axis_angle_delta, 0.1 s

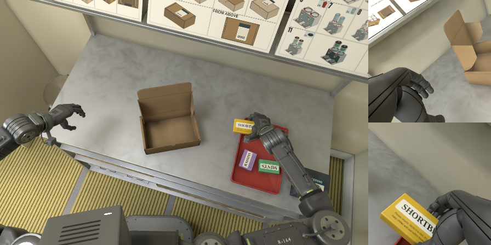R 522 -416 856, 11 11 -99, 99 -8 11, 50, tips 13 5 105, 18 67 105, 3 67 105, -10 66 102, -23 65 92. L 491 231 951, 7 -23 -97, -87 46 -17, 39, tips 13 -13 104, 18 -65 105, 3 -66 106, -11 -66 103, -23 -68 92. Base. Camera 122 -133 1829, 39 -2 -92, 1 -100 2

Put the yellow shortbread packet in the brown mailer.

right position: -0.7 7.2 0.0; rotation: 0.02 -0.44 0.90 5.6; gripper: 3.5; thumb: -0.1 1.9 -0.1; index: 0.0 -0.9 -0.1; middle: 0.0 -0.5 -0.1; ring: 0.0 -0.2 -0.1; little: 0.0 -0.1 0.0
left position: 0.0 0.0 0.0; gripper: 4.0; thumb: 0.0 0.0 0.0; index: 0.0 0.0 0.0; middle: 0.0 0.0 0.0; ring: 0.0 0.0 0.0; little: -0.1 0.0 0.0
base: 0.0 0.0 0.0
